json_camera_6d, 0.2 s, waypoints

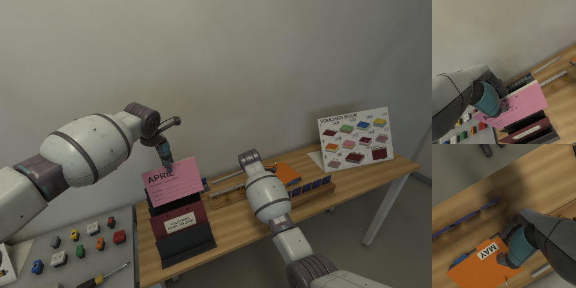R 255 206 1029, 60 10 79, -31 94 12, 40, tips 21 27 153, 33 87 154, 9 88 154. L -184 87 793, 23 91 35, 30 28 -91, 3, tips 21 -46 153, 33 -68 155, 10 -70 154. Base. Camera 822, -10 -83 -55
{"right": {"position": [0.255, 0.206, 1.029], "rotation": [0.734, 0.317, -0.600, -0.308, 0.944, 0.121], "gripper": 0.040, "thumb": [0.021, 0.027, 0.153], "index": [0.033, 0.087, 0.154], "middle": [0.009, 0.088, 0.154]}, "left": {"position": [-0.184, 0.087, 0.793], "rotation": [0.924, -0.320, 0.212, 0.305, 0.277, -0.911], "gripper": 0.003, "thumb": [0.021, -0.046, 0.153], "index": [0.033, -0.068, 0.155], "middle": [0.010, -0.070, 0.154]}, "base": [0.000, 0.000, 0.000]}

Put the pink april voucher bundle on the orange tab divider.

{"right": {"position": [0.239, 0.207, 1.015], "rotation": [0.736, 0.321, -0.596, -0.295, 0.945, 0.144], "gripper": 0.041, "thumb": [0.021, 0.027, 0.153], "index": [0.034, 0.089, 0.155], "middle": [0.009, 0.088, 0.154]}, "left": {"position": [-0.169, 0.058, 0.786], "rotation": [0.901, -0.395, 0.177, 0.293, 0.255, -0.922], "gripper": 0.000, "thumb": [0.025, -0.075, 0.140], "index": [0.031, -0.053, 0.149], "middle": [0.008, -0.057, 0.148]}, "base": [0.000, 0.000, 0.000]}
